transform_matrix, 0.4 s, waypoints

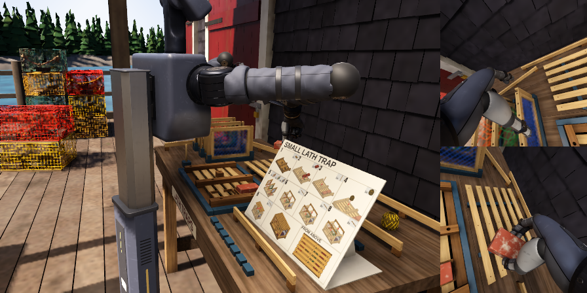R 473 -132 207, -9 5 -99, 86 50 -5, 45, tips 15 16 124, 23 76 125, 6 76 125, -10 43 56, -22 42 51. L 545 230 330, 0 0 -100, -100 0 0, 96, tips 15 12 123, 23 -106 124, 6 -106 125, -10 -40 67, -22 -39 59. Base. Camera -477 -997 545, 56 78 -27, 81 -58 2
right matrix: -0.494 0.865 -0.090 0.473 0.865 0.499 0.047 -0.132 0.086 -0.054 -0.995 0.207; gripper: 0.045; thumb: 0.015 0.016 0.124; index: 0.023 0.076 0.125; middle: 0.006 0.076 0.125; ring: -0.010 0.043 0.056; little: -0.022 0.042 0.051
left matrix: 0.000 -1.000 -0.004 0.545 -1.000 0.000 0.000 0.230 0.000 0.004 -1.000 0.330; gripper: 0.096; thumb: 0.015 0.012 0.123; index: 0.023 -0.106 0.124; middle: 0.006 -0.106 0.125; ring: -0.010 -0.040 0.067; little: -0.022 -0.039 0.059
base: 0.000 0.000 0.000

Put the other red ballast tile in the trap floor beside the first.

right matrix: -0.494 0.865 -0.086 0.469 0.865 0.499 0.048 -0.132 0.084 -0.051 -0.995 0.209; gripper: 0.030; thumb: 0.016 0.037 0.120; index: 0.022 0.065 0.123; middle: 0.006 0.066 0.122; little: -0.021 0.041 0.052
left matrix: 0.000 -1.000 0.000 0.541 -1.000 0.000 0.000 0.230 0.000 0.000 -1.000 0.332; little: -0.021 -0.039 0.059
base: -0.043 0.001 -0.029
